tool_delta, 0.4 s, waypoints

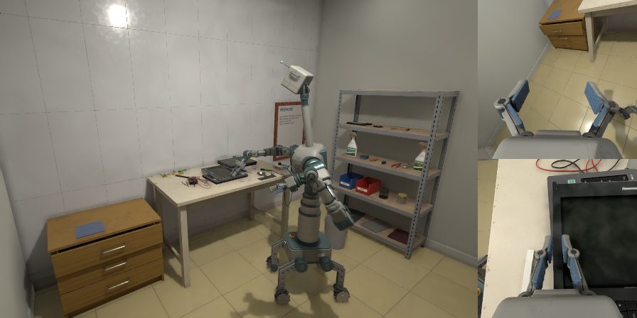R -47 728 2128, -58 72 -38, -55 -1 83, 16. L 183 540 1303, -86 49 16, 40 44 80, 96. Base. Camera 1532, 0 27 96, 100 0 0

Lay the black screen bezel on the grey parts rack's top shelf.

R525503461497498502484 L500500500500500500500 B500500500
